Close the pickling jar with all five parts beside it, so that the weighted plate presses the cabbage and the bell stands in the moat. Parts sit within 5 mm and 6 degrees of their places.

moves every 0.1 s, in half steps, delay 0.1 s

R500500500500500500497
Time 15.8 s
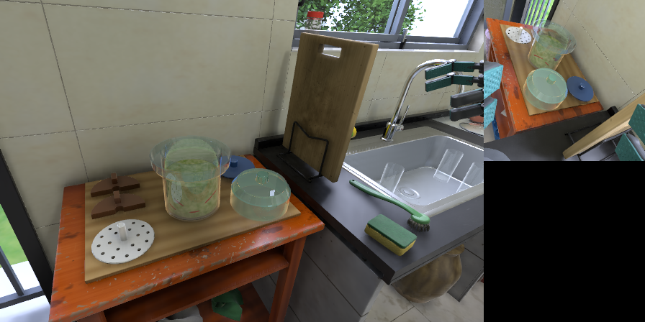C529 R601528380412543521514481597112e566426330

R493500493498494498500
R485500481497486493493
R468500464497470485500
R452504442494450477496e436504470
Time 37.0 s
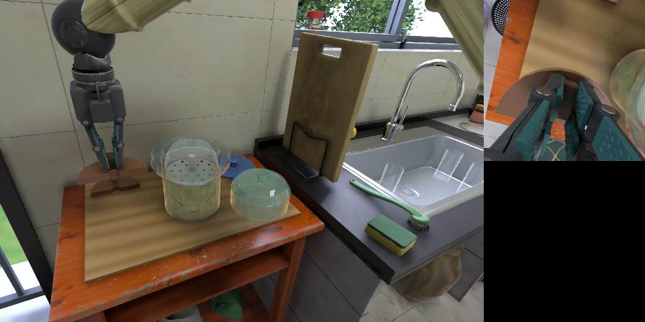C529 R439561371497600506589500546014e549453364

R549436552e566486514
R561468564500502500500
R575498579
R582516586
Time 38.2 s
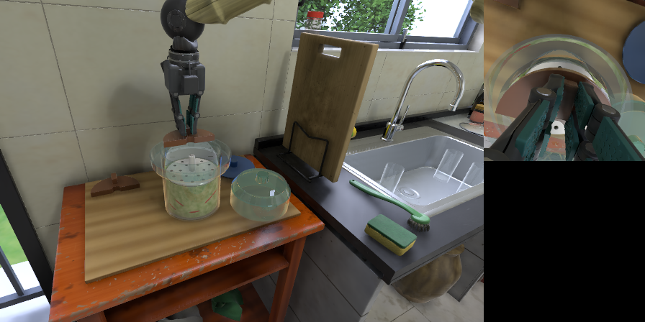C529 R470561403498600505590500544014e579457377

R502508498
R502520498
R502534498
R500540500
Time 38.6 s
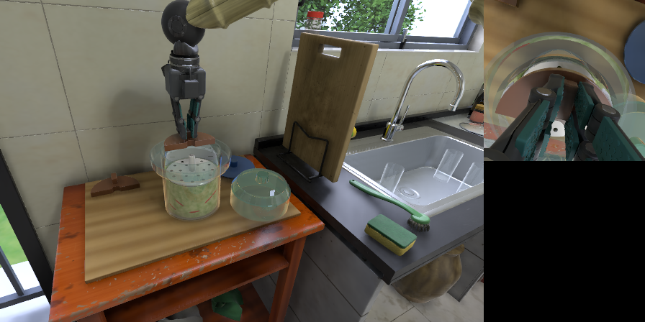C529 R470566403498600506590500544014e578458377

R500544500e491518515
R500544498
R500542498
R500536498
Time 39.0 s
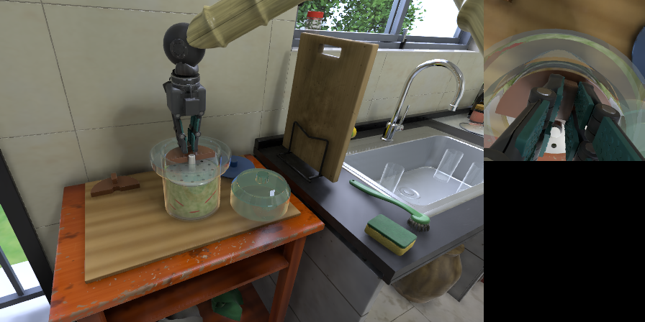C529 R470576403498600506590500544014e575461380

R501526496
R500516498
hold
R500500500
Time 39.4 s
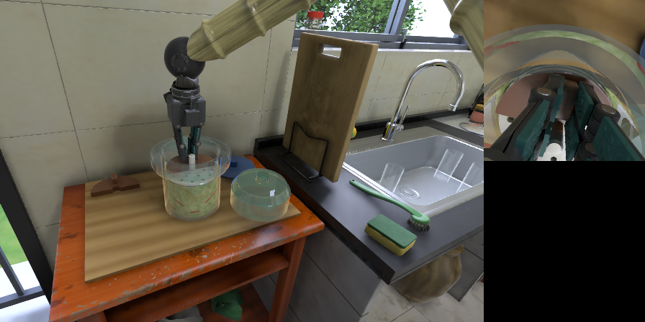C529 R470580403498600506590500544014e574463381

hold
hold
R500502500500500500510
R500502500500500500507
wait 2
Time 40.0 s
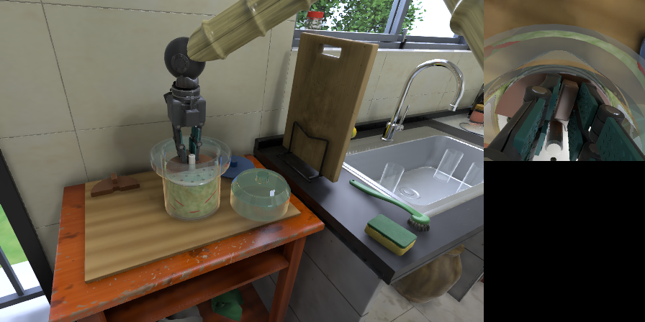C529 R470580403498600506590500544021e574463381

R500488498
R500468498
R500450498
R501438496
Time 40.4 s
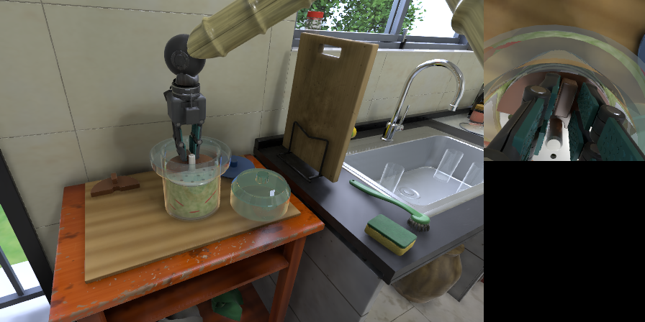C529 R470576403498600506590500544021e576461379

R498432489500508500500
R491426480500522502500
R474438477500542502500e484464465
R445460480500566502500
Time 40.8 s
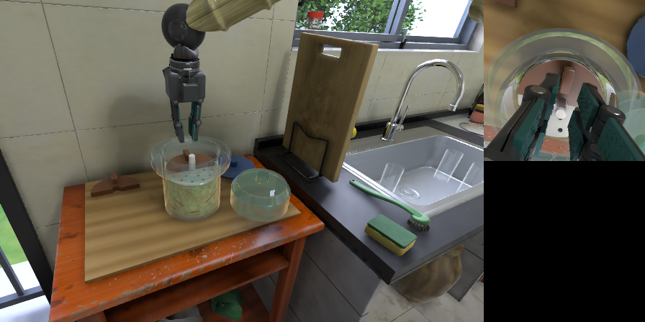C529 R469561400497600506594501533021e577454373

R425486488497586504503
R422506494497598506500
R429516499499602506504
R435520502499602506500
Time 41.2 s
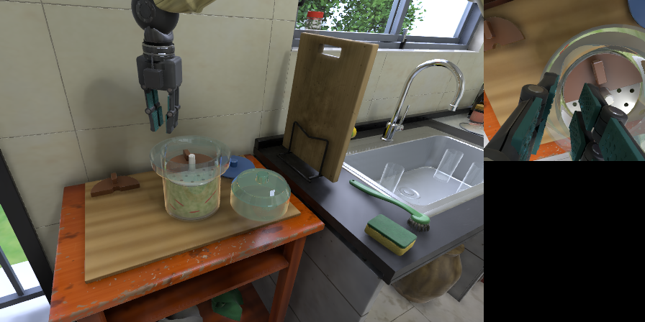C529 R454559398497600505595504469026e556449362

R432528504499604506503
R434532504499604506500
R440538507499604506504
R443540512499602506500
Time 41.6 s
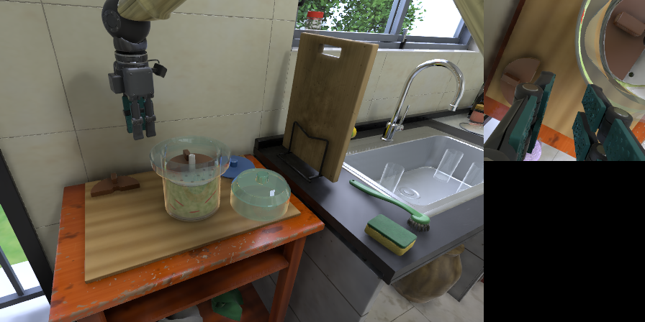C529 R440565399498600505546506411033e534450351

R446546514499604506503
R448550515499604506500
R452552516499602506503
R456554520499602506500
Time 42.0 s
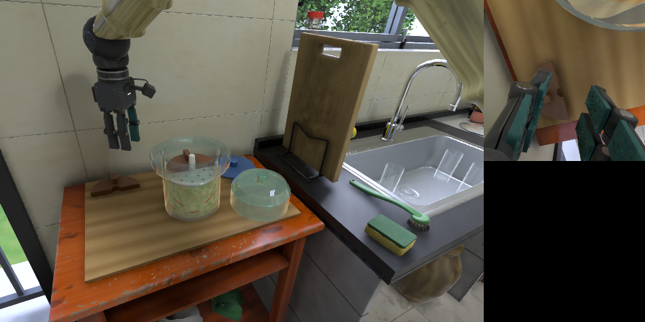C529 R428575402498600505469504405040e514459343

R455562524499598506504
R452576528499590504500
R458576527499566504500
R469562523502534502500
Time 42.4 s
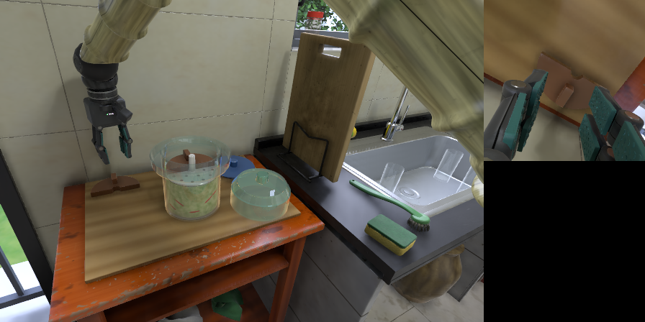C529 R418590408498600505415501447045e498474340

R483538515502514502500
R493514505
hold
hold
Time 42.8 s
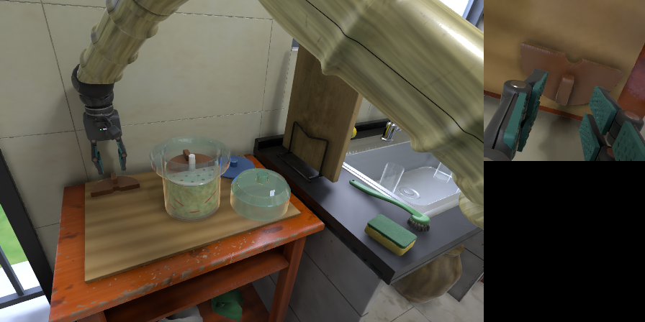C529 R415597410497600505410500456045e495479341

hold
R502518498
R502536498
R500544498
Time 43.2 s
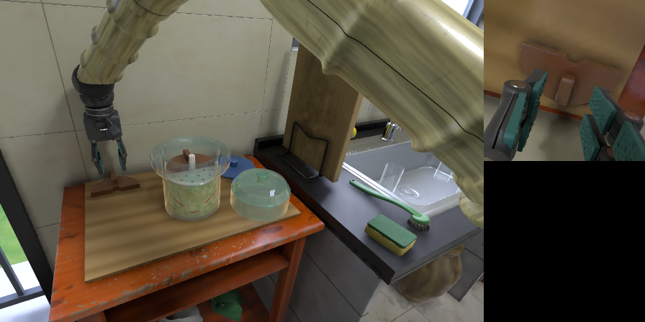C529 R415599410497600505410500456045e495480342

R500538498
R500526498
R502514498
R500506500
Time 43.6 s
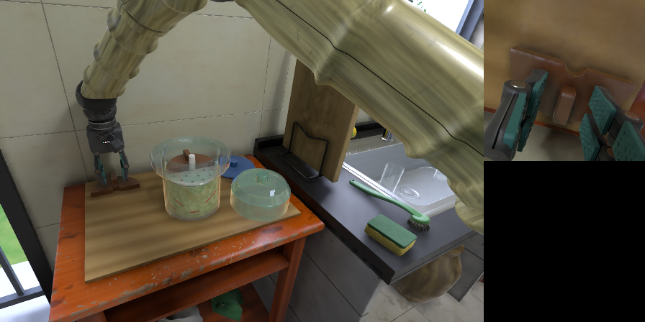C529 R415606410497600505410500456045e493484343

hold
R500500500500500500460
R500498500500500500460
R500498500500500500460
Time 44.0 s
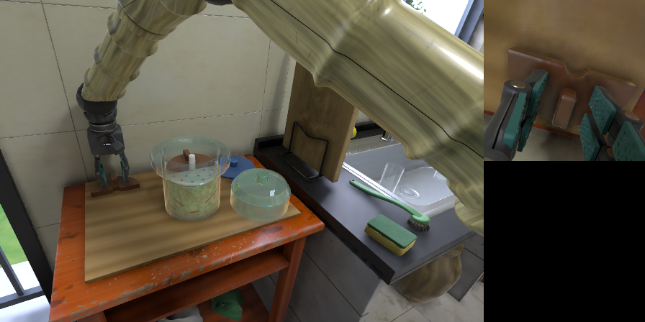C529 R415607410497600505410500456038e493484343

R500498500500500500472
hold
hold
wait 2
R500482498
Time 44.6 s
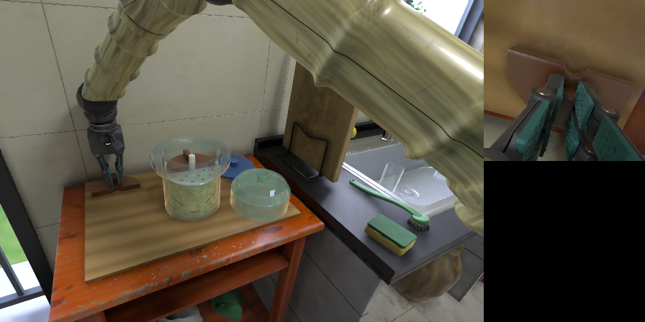C529 R415607410497600505410500456014e493484343

R504458499500498500500
R511426496500484498500
R520404491500466498500
R524394490499438496500
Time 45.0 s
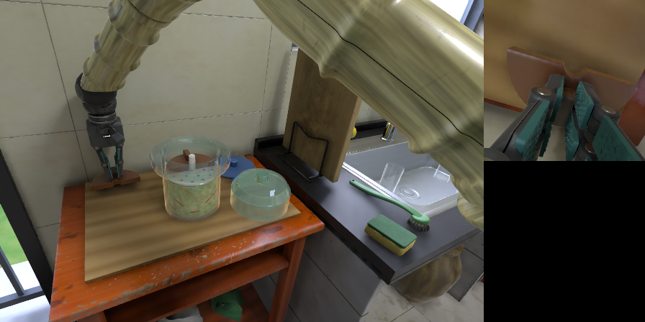C529 R417596410498600505414501448014e498475341

R530394489497412493500
R533404488497400495500
R535414488497396495500
R539420485495394495500
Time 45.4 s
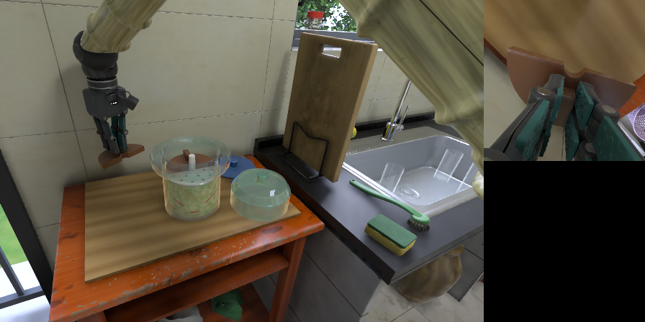C529 R422578407498600504454503411014e510464345

R544426484495394495500
R552432483494396497500e595466548
R559438478494396499500e601472549
R568450476494398499500e603476548
